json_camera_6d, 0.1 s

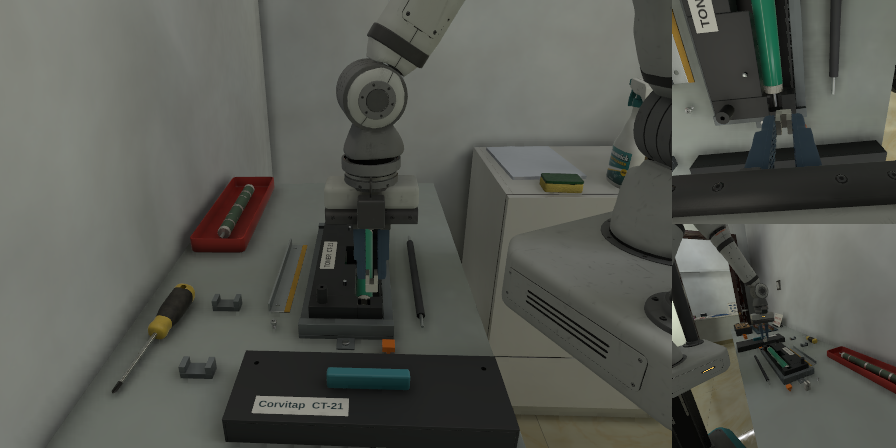R 47 57 639, 4 91 42, 100 0 -8, 15. Base. Camera 422, -2 -90 -43
{"arm": {"position": [0.047, 0.057, 0.639], "rotation": [0.070, -0.425, 0.903, 0.997, -0.003, -0.079], "gripper": 0.015}, "base": [0.000, 0.000, 0.000]}

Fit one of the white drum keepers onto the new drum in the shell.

{"arm": {"position": [0.038, 0.069, 0.649], "rotation": [0.070, -0.425, 0.902, 0.997, 0.004, -0.075], "gripper": 0.010}, "base": [0.000, 0.000, 0.000]}
